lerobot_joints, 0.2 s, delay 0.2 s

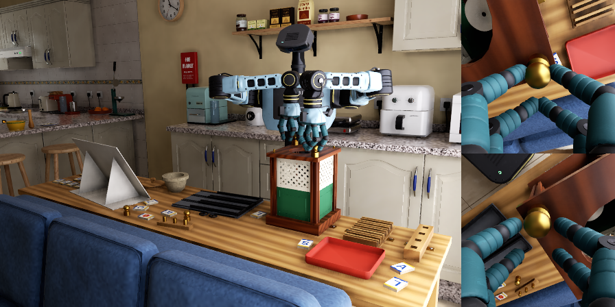R joints 101 11 -85 102 -78 94 -134, 359 45 301, -1 0 -100, 69 72 -1, 30, tips 19 -23 131, 19 23 131, -19 23 131, -19 -23 131. L joints 105 31 -99 76 102 -92 -80, 554 164 301, 1 0 -100, 56 83 0, 18, tips 19 17 130, 19 -18 130, -19 -5 126, -19 5 126. Torso joints 718. Base. Camera 1861 415 556, -90 -38 -20, -38 92 -2
{"right_j1.pos": 101.0, "right_j2.pos": 10.9, "right_j3.pos": -85.5, "right_j4.pos": 101.9, "right_j5.pos": -77.8, "right_j6.pos": 94.2, "right_j7.pos": -134.3, "right_grip.pos": 27, "right_thumb_x.pos": 18.8, "right_thumb_y.pos": -23.3, "right_thumb_z.pos": 131.0, "right_index_x.pos": 18.6, "right_index_y.pos": 23.2, "right_index_z.pos": 130.8, "right_middle_x.pos": -18.6, "right_middle_y.pos": 23.2, "right_middle_z.pos": 130.9, "right_ring_x.pos": -18.6, "right_ring_y.pos": -23.2, "right_ring_z.pos": 130.9, "left_j1.pos": 105.4, "left_j2.pos": 31.1, "left_j3.pos": -98.6, "left_j4.pos": 75.9, "left_j5.pos": 102.4, "left_j6.pos": -92.4, "left_j7.pos": -80.2, "left_grip.pos": 16, "left_thumb_x.pos": 19.2, "left_thumb_y.pos": 16.8, "left_thumb_z.pos": 129.7, "left_index_x.pos": 18.6, "left_index_y.pos": -17.8, "left_index_z.pos": 130.1, "left_middle_x.pos": -18.6, "left_middle_y.pos": -4.5, "left_middle_z.pos": 125.9, "left_ring_x.pos": -18.6, "left_ring_y.pos": 5.3, "left_ring_z.pos": 126.0, "t1.pos": 718.2, "forward.pos": 0.0, "left.pos": 0.0, "turn_left.pos": 0.0}

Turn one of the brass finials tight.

{"right_j1.pos": 100.9, "right_j2.pos": 11.0, "right_j3.pos": -85.5, "right_j4.pos": 102.0, "right_j5.pos": -77.8, "right_j6.pos": 94.2, "right_j7.pos": -134.4, "right_grip.pos": 24, "right_thumb_x.pos": 18.8, "right_thumb_y.pos": -20.3, "right_thumb_z.pos": 131.0, "right_index_x.pos": 18.6, "right_index_y.pos": 20.7, "right_index_z.pos": 130.8, "right_middle_x.pos": -18.6, "right_middle_y.pos": 20.2, "right_middle_z.pos": 130.9, "right_ring_x.pos": -18.6, "right_ring_y.pos": -20.7, "right_ring_z.pos": 130.9, "left_j1.pos": 105.3, "left_j2.pos": 31.0, "left_j3.pos": -98.5, "left_j4.pos": 75.7, "left_j5.pos": 102.5, "left_j6.pos": -92.5, "left_j7.pos": -78.7, "left_grip.pos": 3, "left_thumb_x.pos": 18.8, "left_thumb_y.pos": -7.3, "left_thumb_z.pos": 117.6, "left_index_x.pos": 21.6, "left_index_y.pos": 20.2, "left_index_z.pos": 105.1, "left_middle_x.pos": -18.6, "left_middle_y.pos": 19.4, "left_middle_z.pos": 108.9, "left_ring_x.pos": -18.6, "left_ring_y.pos": -18.6, "left_ring_z.pos": 109.1, "t1.pos": 718.2, "forward.pos": 0.2, "left.pos": -0.1, "turn_left.pos": 0.0}
